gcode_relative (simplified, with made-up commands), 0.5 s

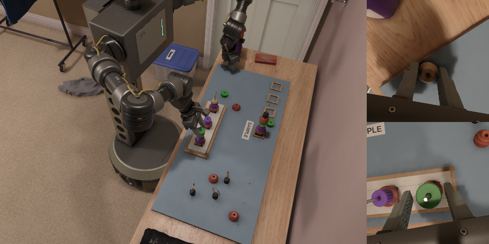R 496 -189 141, 40 11 -91, 26 -97 0, 49. L 399 343 35, 12 17 -98, 82 -57 0, 29. Camera 825 -878 1236, -31 51 -81, 86 52 0

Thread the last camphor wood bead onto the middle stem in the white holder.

T1 G91 G1 X10.5 Y-5.3 Z15.4
T2 G91 G1 X-4.3 Y-20.2 Z15.2 A0.0 B0.0 C0.0 S22.4
